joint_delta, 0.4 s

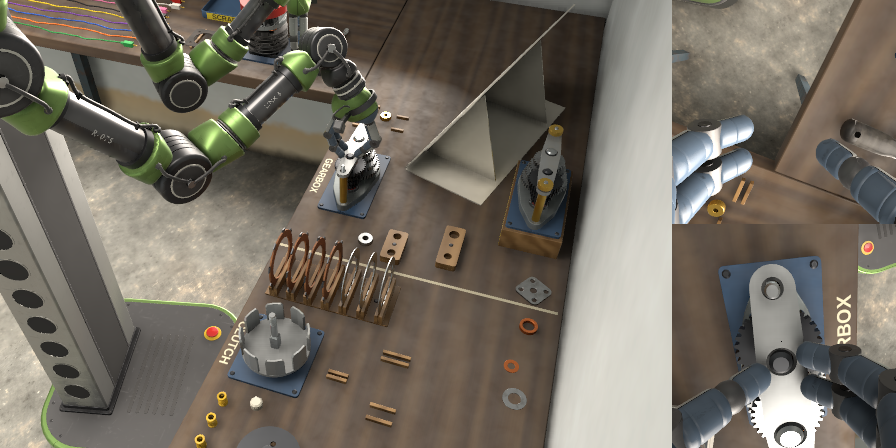R joints -44 30 85 -31 -93 -130, 532 141 938, -6 1 -100, -97 25 6, 16, tips 0 -17 142, 12 16 145, -12 17 145. L joints 31 7 125 -37 -108 -135, 388 477 976, 0 -1 -100, -9 100 -1, 39, tips 0 29 145, 12 -27 147, -12 -27 147. Torso joints 624. Base. Camera 609 -948 1863, -7 69 -72, 100 9 -1

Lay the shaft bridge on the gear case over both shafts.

R501500500502502496485t500513495i500490496m500490496 L489504486504509503501t500500500i500500500m500500500 B500500500
